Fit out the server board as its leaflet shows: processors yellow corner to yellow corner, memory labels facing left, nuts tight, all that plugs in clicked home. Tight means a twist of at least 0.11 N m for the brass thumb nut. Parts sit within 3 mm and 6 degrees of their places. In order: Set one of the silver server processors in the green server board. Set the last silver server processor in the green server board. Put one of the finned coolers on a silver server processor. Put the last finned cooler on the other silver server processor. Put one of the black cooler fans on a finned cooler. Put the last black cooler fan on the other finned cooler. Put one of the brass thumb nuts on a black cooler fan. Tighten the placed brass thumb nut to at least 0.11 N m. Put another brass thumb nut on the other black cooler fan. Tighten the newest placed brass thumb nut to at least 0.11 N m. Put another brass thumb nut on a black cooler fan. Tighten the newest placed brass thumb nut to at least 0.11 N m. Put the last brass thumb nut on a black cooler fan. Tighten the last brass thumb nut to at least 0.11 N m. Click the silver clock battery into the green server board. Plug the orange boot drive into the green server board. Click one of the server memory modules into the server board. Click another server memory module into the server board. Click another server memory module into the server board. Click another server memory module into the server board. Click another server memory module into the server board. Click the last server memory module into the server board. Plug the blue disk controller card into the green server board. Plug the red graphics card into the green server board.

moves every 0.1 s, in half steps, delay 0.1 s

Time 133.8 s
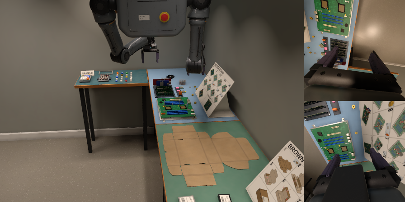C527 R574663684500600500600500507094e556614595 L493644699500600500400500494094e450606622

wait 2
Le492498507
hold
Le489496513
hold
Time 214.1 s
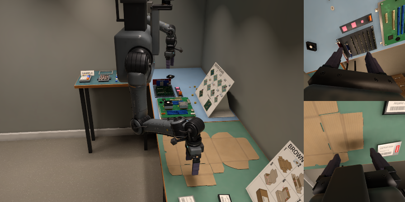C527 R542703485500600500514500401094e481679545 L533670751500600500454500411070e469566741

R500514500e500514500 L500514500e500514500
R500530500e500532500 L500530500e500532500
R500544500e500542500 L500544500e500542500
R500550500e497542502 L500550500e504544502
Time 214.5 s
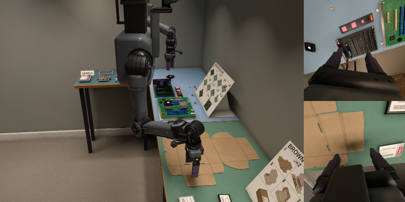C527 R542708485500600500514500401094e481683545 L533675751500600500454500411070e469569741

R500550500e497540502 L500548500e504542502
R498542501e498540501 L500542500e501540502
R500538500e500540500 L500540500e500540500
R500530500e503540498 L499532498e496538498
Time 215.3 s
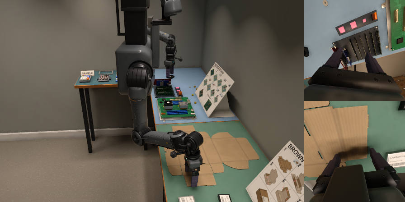C527 R542721485500600500514500401094e482698545 L533689751500600500454500411070e469584741

hold
L502510536503480498500
L505518571505460497500
L507522591506450494500
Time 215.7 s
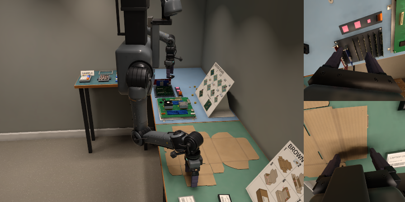C527 R542721485500600500514500401094e481698545 L533691759501600502468502405070e470585742

L509524599507446491503
L510524603507442491500e515532514
L508524604507442491500
L508526604506442490500
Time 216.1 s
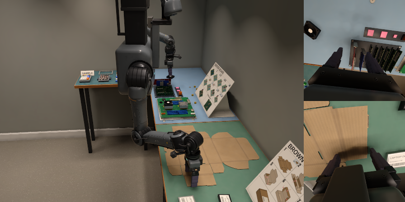C527 R542721485500600500514500401094e481698545 L535695779504600507506506400070e473590744

L508526604507442489504
L510524603506442487500
L510524603504442486500
L510524603504444486500
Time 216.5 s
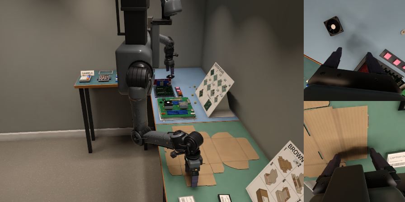C527 R542721485500600500514500401094e481698545 L537701802509599513549507413074e480597747

L510526603504444486500
L507540595504448486500
L507552579504456486503
L505550548502474492500
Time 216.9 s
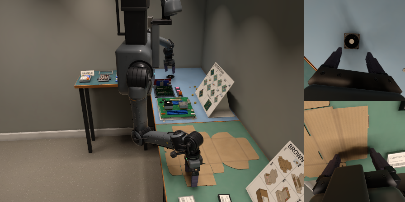C527 R542721485500600500514500401094e481698545 L538709823512597519580502439074e493608750

L502544520502490496500
L501526506502496499500
L501508502500498500503
hold
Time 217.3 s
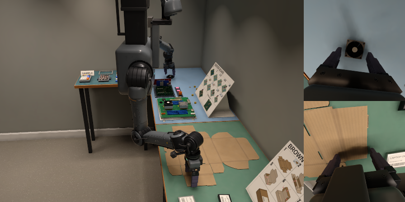C527 R542721485500600500514500401094e481698545 L539716828513597521585500447077e501615749

hold
hold
hold
L500500500
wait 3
L502514503500502500500
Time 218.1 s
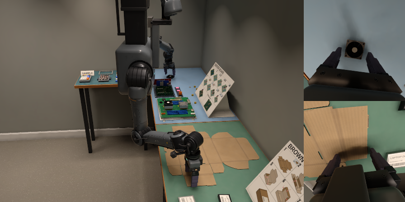C527 R542721485500600500514500401094e481698545 L539716828513597521585500447077e502615749

L505528509
L506532506
L503526505
hold
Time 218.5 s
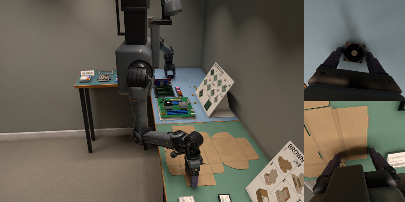C527 R542721485500600500514500401094e481698545 L540722829513597520584500446077e507621748

L499502503
hold
L502502499500500500478
hold
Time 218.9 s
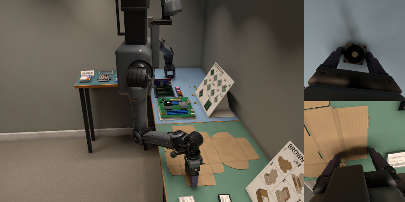C527 R542721485500600500514500401094e481698545 L540722830513597521584500446077e507621748

hold
hold
hold
hold
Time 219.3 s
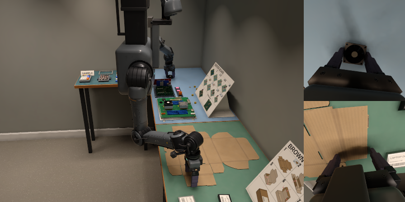C527 R542721485500600500514500401094e481698545 L540723829513597521584500446060e507621748

hold
hold
L500498500500500500495
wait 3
L500468500
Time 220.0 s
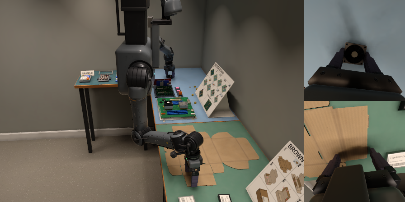C527 R542721485500600500514500401094e481698545 L540722829513597521584500446059e507621748

L494436497500502500500
L471426482498510504500
L449434460496520509500e415446506
L432448447493526511500e409448500
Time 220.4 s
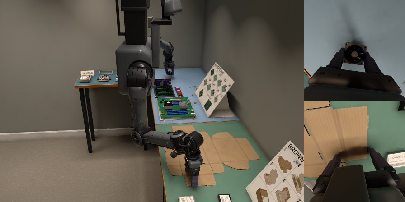C527 R542721485500600500514500401094e481698545 L538711828513597520582501443059e499613750

L425460440490528511500
L423464441491530512500
L423464441491530512500
L422464439490530511500
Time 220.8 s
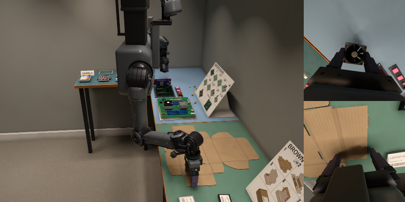C527 R542721485500600500514500401094e482698545 L522701815508599513569504427059e480601748

L422464439489530509500
L423466441489530509500e444454472
L428468445489528509500
L441474455491522505500
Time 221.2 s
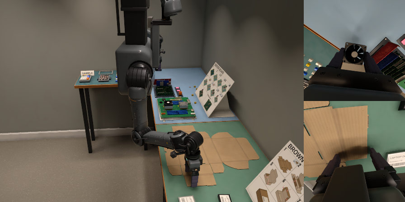C527 R542721485500600500514500401094e482698545 L505693802503600505550503413059e466590742

L460482468493514504500
L481492483
L495498496498502501500
hold
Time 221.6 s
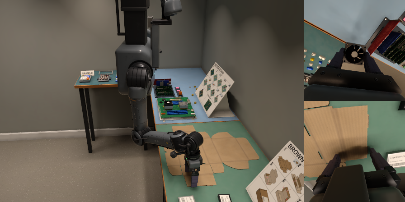C527 R542721485500600500514500401094e481698545 L496689795500600500540500408059e461584738

hold
hold
hold
L500500500 B496499496
B484496484
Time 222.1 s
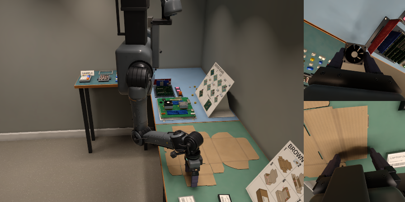C527 R542721485500600500514500401094e481698545 L496689795500600500539500408059e461584738

B468492470
B456489459
B452489454
B457490458
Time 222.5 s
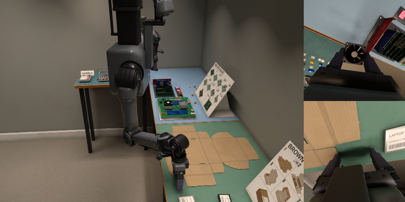C527 R520721478500600500506500400094e464698543 L499689791500600500532500405059e460584737

B468492469
B484496484
hold
hold
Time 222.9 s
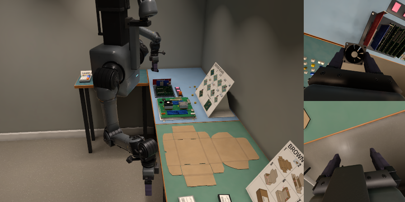C527 R491721473500600500496500400094e443698543 L502689786500600500522500402059e458584737

hold
hold
hold
hold
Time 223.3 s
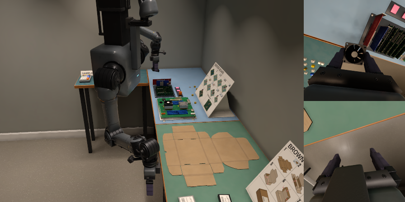C527 R493721473500600500496500400094e444698543 L503689786500600500522500403059e458584737

hold
hold
hold
R500494500e500494500 L500494500e500494500
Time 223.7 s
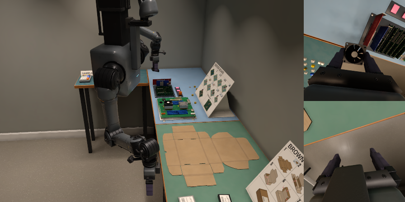C527 R493721473500600500496500400094e444698543 L503689786500600500522500403059e458584737

R500480500e500480500 L500480500e500480500
R500464500e500466500 L500464500e500464500
R500452500e502460499 L500452500e499456498
R500450500e500460496 L500448500e499454498
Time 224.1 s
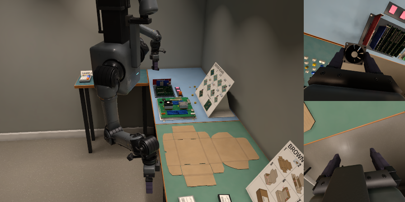C527 R493716473500600500496500400094e444694543 L503684786500600500522500403059e458579737

R500456500e499458498 L500454500e500456500
R500460500e500458500 L500460500e500458500
R500462500e503458501 L501462502e500460500
R500470500e499460503 L500470500e501466502
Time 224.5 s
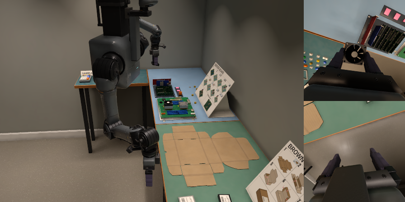C527 R493706473500600500496500400094e444684542 L503674786500600500522500403059e458569736

R500486500e498474504 L500486500e501480502
hold
hold
hold
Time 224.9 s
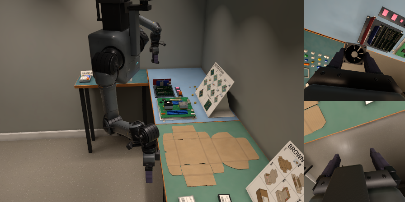C527 R493702473500600500496500400094e444679543 L503670786500600500522500403059e458565737

hold
L512504470498512501500
L525508436497526499500
L534512415495534499500
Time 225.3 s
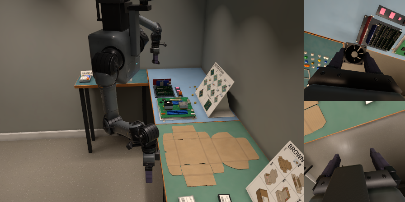C527 R493702473500600500496500400094e444679543 L505671782500600499516500401059e458564737

L538514406495538499500
L540516402495540499500e498502501
L540514402494540497500
L539514401492538498500
